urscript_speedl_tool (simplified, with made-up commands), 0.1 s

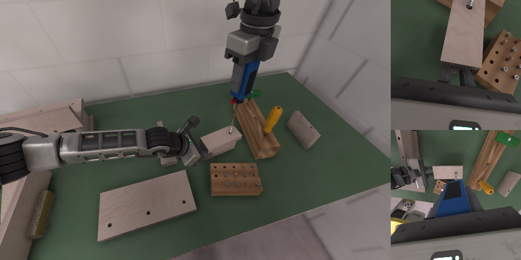R 117 242 355, 0 100 0, 77 0 64, 42. L 37 489 314, 64 71 31, 44 0 -90, 17. Base. Head 0 50. Camera 536, 0 77 64, 100 0 0

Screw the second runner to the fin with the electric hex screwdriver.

right: speedl(in_tool([-0.002, 0.003, 0.024, 0.00, 0.00, 0.00]), a=5)
right: rq_move(181)
left: speedl(in_tool([0.000, 0.000, 0.000, 0.00, 0.00, 0.00]), a=5)
left: rq_move(255)
set_base([0.000, 0.000, 0.00])
set_head([0.00, 0.00])
